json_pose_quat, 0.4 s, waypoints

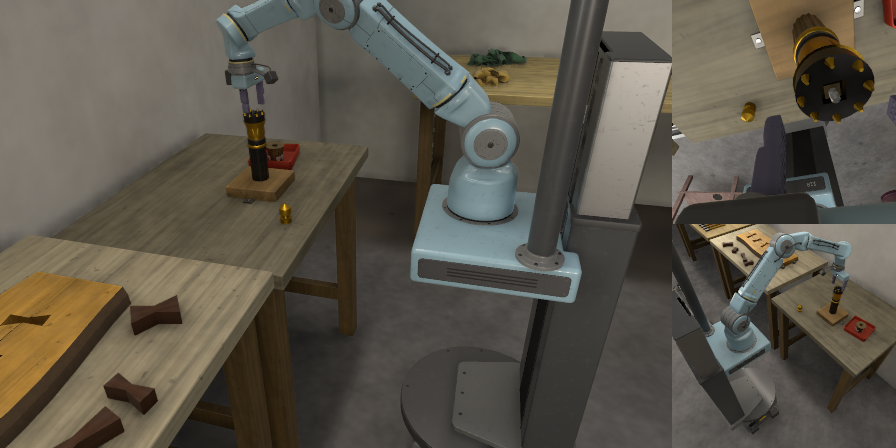R 661 -96 1029, -1 1 -100, -8 -100 -1, 69. Base. Camera 68 1087 1419, 26 -83 -49, -96 -28 -3
{"arm": {"position": [0.661, -0.096, 1.029], "rotation": [0.004, -0.999, 0.038, 0.007], "gripper": 0.069}, "base": [0.000, 0.000, 0.000]}

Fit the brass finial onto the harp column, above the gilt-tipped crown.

{"arm": {"position": [0.610, -0.039, 1.049], "rotation": [0.004, -0.999, 0.034, 0.007]}}
